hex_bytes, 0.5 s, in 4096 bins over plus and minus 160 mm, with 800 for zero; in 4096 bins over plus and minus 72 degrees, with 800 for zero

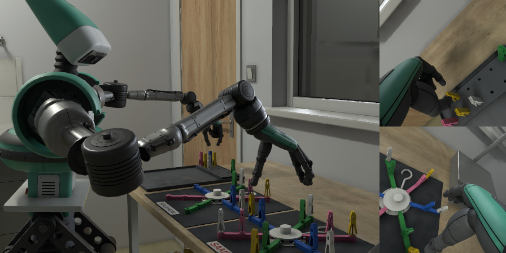R 200 254 995, 0 100 0, 99 0 14, 96, tips 15 -12 123, 21 106 124, 4 106 125, -13 107 122, -28 104 102. L 96 316 1890, 0 100 -1, -98 0 -22, 13, tips 15 -27 124, 15 -67 126, 6 -43 74, -10 -40 66, -21 -39 60. Base. Camera 441, 0 13 99, 100 2 0

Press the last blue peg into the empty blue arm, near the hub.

80080080080080080000080080080080080080080080080080080080080080080056681387F8037FC733DCA800800800800800800800800800800800800800800800800800800
